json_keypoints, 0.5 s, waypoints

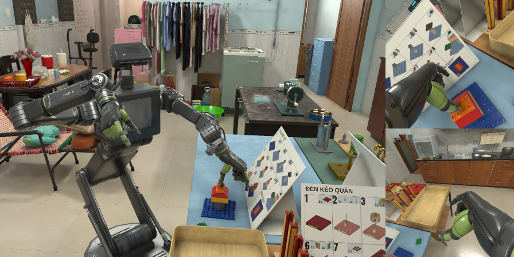R 526 -296 352, 50 41 -76, 64 -77 0, 54, tips 15 0 124, 14 94 125, 7 43 74, -10 40 66, -21 39 60. L 659 61 112, 0 -1 -100, -82 -57 1, 55, tips 14 1 124, 15 -94 125, 6 -43 74, -10 -40 66, -22 -39 59. Base. Camera 1383 -833 739, -69 64 -33, 67 74 3
{"right": {"points": [465.9, -345.1, 443.3, 502.5, -267.2, 351.9, 549.6, -324.2, 352.0], "thumb": [14.9, -0.1, 124.0], "index": [14.5, 94.3, 125.2], "middle": [6.6, 43.3, 74.4], "ring": [-9.8, 40.2, 66.2], "little": [-21.4, 39.5, 59.7]}, "left": {"points": [658.8, 61.4, 231.8, 627.7, 39.3, 112.0, 689.5, 81.8, 111.6], "thumb": [14.4, 1.2, 123.9], "index": [15.0, -94.3, 125.2], "middle": [6.2, -43.3, 74.3], "ring": [-10.0, -40.4, 65.8], "little": [-21.6, -39.5, 59.2]}, "base": [0.0, 0.0, 0.000]}

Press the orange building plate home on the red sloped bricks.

{"right": {"points": [465.9, -345.0, 443.2, 502.7, -267.2, 351.9, 549.5, -323.9, 352.0], "thumb": [15.1, 0.5, 124.4], "index": [14.6, 94.8, 125.0], "middle": [6.6, 43.3, 73.7], "ring": [-9.8, 40.3, 65.6], "little": [-21.3, 39.0, 59.3]}, "left": {"points": [659.1, 61.4, 212.5, 633.6, 43.8, 92.5, 684.3, 78.7, 92.4], "thumb": [15.6, -1.0, 124.9], "index": [15.1, -94.2, 125.2], "middle": [6.2, -43.2, 73.6], "ring": [-10.0, -40.6, 65.7], "little": [-21.0, -39.6, 58.7]}, "base": [0.0, -0.2, 0.000]}
